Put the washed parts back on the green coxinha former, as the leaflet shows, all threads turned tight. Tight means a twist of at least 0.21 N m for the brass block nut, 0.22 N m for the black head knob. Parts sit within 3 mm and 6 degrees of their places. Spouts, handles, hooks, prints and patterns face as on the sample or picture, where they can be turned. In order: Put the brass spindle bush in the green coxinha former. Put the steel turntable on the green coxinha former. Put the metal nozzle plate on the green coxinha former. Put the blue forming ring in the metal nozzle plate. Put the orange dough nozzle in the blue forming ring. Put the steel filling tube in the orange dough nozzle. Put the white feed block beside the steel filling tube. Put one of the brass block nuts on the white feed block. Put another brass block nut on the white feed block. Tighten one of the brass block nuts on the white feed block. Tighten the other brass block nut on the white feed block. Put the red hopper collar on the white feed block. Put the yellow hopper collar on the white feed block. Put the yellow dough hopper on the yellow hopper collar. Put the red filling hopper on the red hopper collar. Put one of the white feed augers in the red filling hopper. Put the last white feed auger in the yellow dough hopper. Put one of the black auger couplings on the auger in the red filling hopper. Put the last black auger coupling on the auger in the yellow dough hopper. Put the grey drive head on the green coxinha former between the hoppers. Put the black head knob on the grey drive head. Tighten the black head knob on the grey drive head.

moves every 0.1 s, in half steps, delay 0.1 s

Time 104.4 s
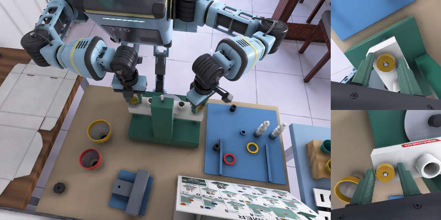C560 R467675362500600499600500500039e394627386 L529674353500600501432501427039e589630400

R500500500500430500500 L500500500500428500500
R500500500500470500500 L500500500500470500500
L500500500
hold
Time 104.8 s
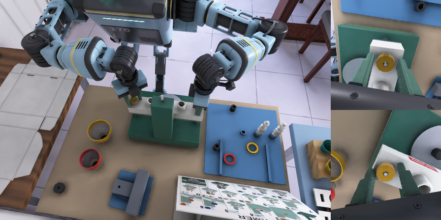C560 R467675362501600499587500550039e394628386 L529674353500600501477501403039e589630400

R500500500500502500461 L500500500500502500461
hold
hold
hold
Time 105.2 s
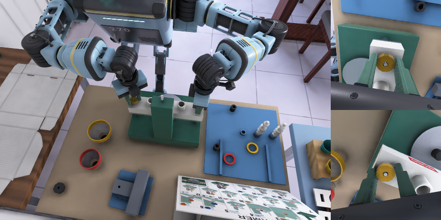C560 R467675362500600499587500550029e394628386 L529674354500600501477501403028e589630400

R500500500500502500500 L500500500500502500500
R500500500500534500500e498492501 L500500500500534500500
R500500500500576500500 L500500500500576500500
R500500500500600500500 L500500500500600500500e500496500
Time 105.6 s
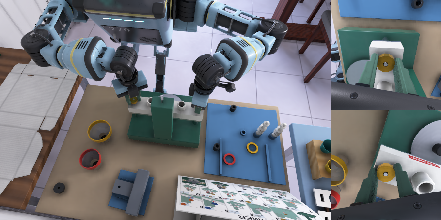C560 R467675362500600499594500534029e394628386 L529674354500600501460501408027e589630400

R500500500500606500500 L500500500500606500500
R500500500500608500500 L500500500500608500500
R500500500500606500500e498492501 L500500500500606500500
R502500499500606500500 L500500500500606500500
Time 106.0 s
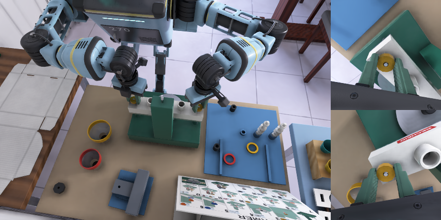C560 R467675362500600499591499458029e394627386 L529674353500600501407501463027e589630400

R502500499500606500500 L500500500500606500500e500496500
R502500499500606500500 L500500500500608500500
R502500499500608500500 L500500500500608500500
R502500499499608498500e500494500 L500500500500606500500
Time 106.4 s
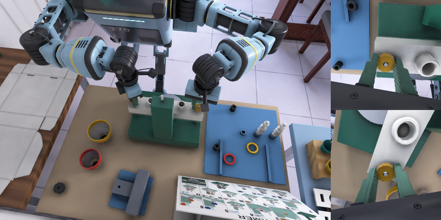C560 R467675362500600499535499406029e394626386 L529674353500600501408500540027e589630400

R502500499499606498500 L500500500500606500500
R502500499500606500500 L500500500500606500500
R502500499500606500500e500494500 L500500500500606500500e501500502
R502500499499606498500 L500500500500606500500
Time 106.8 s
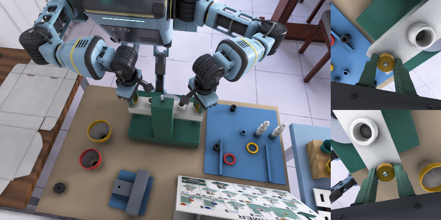C560 R467675362500600499458499409029e394625386 L529674354500600501463499593027e589631400

R502500499499606498500 L500502500500606500500
R502500499500608500500e500494500 L500502500500608500500e497498499
R502500499500608500500 L500502500500608500500
R501500497499606498500 L500502500500606500500
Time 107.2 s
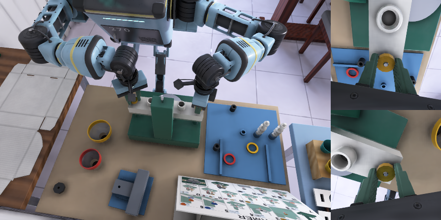C560 R467675362500600499406500466029e394624386 L529674354500600501540499592027e589631400

R501500497499606498500e496490502 L500502500500606500500
R501500497499606498500 L500502500500606500500
R501500497499606498500 L499502498500606500500e500496500
R501500497499608498500 L499502498500606500500
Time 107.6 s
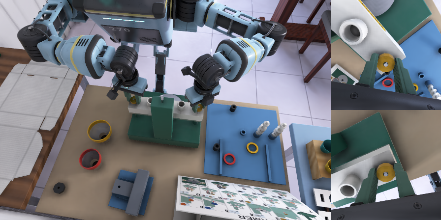C560 R467675362500600499409501542029e394623387 L529674354500600501593499537027e589632400

R501500497499604498500 L499502498500604500500
R501500497499572498500 L499502498500572500500
R501500497499530498500 L499502498498530501500
hold
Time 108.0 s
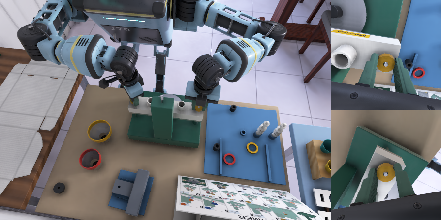C560 R467675362500600499450501586029e394622387 L529674354500600501597500477027e589632400

L499500498500500500500
hold
hold
R499500498500500500510 L499502498500500500512
hold
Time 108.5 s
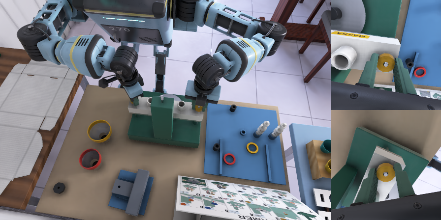C560 R467675362500600499450501587029e394622387 L529674354500600501597500476027e589632400

hold
hold
hold
L500500500
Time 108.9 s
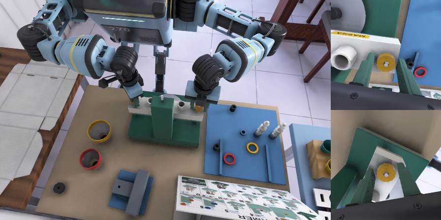C560 R467675362500600499451501587039e394622387 L529675353500600501597500476039e589632400

R501500502500496500500 L501498502500496500500
R501500502500464500500e500498500 L500498500500464500500
R500500500500422500500 L500500500498424501500e501494502
R499500498500400500500 L500500500500400500500
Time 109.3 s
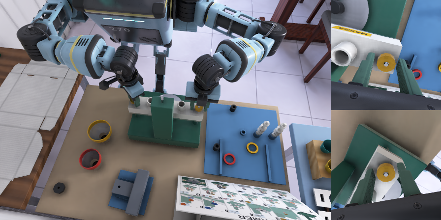C560 R467675362500600499435501576039e394622387 L529674353500600501600500494039e589632400

R500498500500394500500 L500500500500394500500
R500502500500394500500e502504499 L500502500500394500500
R500500500500394500500 L500500500500394500500
R500500500498394501500 L500500500500394500500
